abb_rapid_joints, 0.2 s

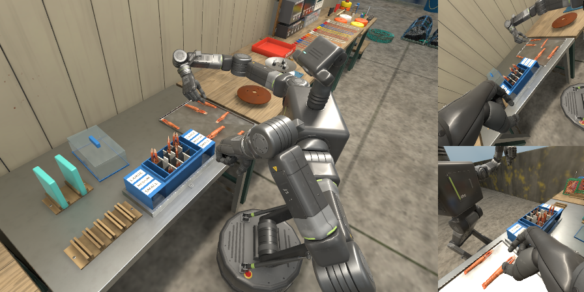R joints 88 46 -81 60 136 -113 -47, 423 -282 1061, -65 1 -76, 3 100 0, 13, tips 15 25 124, 15 64 125, 6 43 74, -10 40 65, -22 39 59. L joints -3 96 55 120 129 -91 -3, 261 302 1236, 0 0 -100, -65 76 0, 9, tips 15 -30 124, 16 -65 126, 6 -43 74, -10 -40 66, -21 -40 59. Torso joints 311. Base. Camera 300 783 1753, 2 -73 -68, -99 -9 7
T_ROB_R: MoveAbsJ [88.1,45.8,-81.0,60.4,135.6,-112.5,-47.4], vmax, fine, tool0;
T_ROB_R: g_MoveTo 13.1;
T_ROB_R: Set_thumb [15.1,25.4,124.4];
T_ROB_R: Set_index [15.3,63.8,125.0];
T_ROB_R: Set_middle [6.1,43.1,73.7];
T_ROB_R: Set_ring [-10.1,40.1,65.4];
T_ROB_R: Set_little [-21.7,38.9,59.5];
T_ROB_L: MoveAbsJ [-3.4,95.5,55.3,120.4,128.7,-90.8,-2.6], vmax, fine, tool0;
T_ROB_L: g_MoveTo 9.4;
T_ROB_L: Set_thumb [14.9,-29.6,124.3];
T_ROB_L: Set_index [15.5,-64.6,125.8];
T_ROB_L: Set_middle [6.4,-43.3,74.3];
T_ROB_L: Set_ring [-9.7,-39.9,66.0];
T_ROB_L: Set_little [-21.4,-39.5,59.1];
Set_torso [310.8];
Set_base [0.0,0.0,0.0];

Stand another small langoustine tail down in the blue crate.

T_ROB_R: MoveAbsJ [86.1,47.0,-80.9,65.8,133.6,-115.3,-52.9], vmax, fine, tool0;
T_ROB_R: g_MoveTo 5.3;
T_ROB_R: Set_thumb [15.1,28.4,124.4];
T_ROB_R: Set_index [15.3,64.8,125.0];
T_ROB_R: Set_middle [6.1,43.1,74.7];
T_ROB_R: Set_ring [-10.1,40.1,66.4];
T_ROB_R: Set_little [-20.7,38.9,59.5];
T_ROB_L: Set_thumb [14.8,-29.6,124.3];
T_ROB_L: Set_index [16.1,-64.8,125.8];
T_ROB_L: Set_middle [6.3,-43.3,74.5];
T_ROB_L: Set_ring [-9.8,-40.6,65.5];
T_ROB_L: Set_little [-21.2,-39.5,58.5];
